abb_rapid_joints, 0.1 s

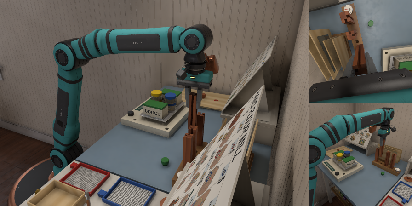R joints 22 11 72 0 96 -93, 717 -261 230, 0 0 -100, -95 32 0, 26. Base. Camera 674 -1053 616, -10 89 -44, 99 11 -2
MoveAbsJ [21.7,11.3,72.5,0.0,95.9,-93.0], vmax, fine, tool0;
g_MoveTo 25.6;
Set_base [0.0,0.0,0.0];

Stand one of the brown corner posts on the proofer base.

MoveAbsJ [20.3,6.0,74.1,0.0,99.7,-91.1], vmax, fine, tool0;
g_MoveTo 0.0;
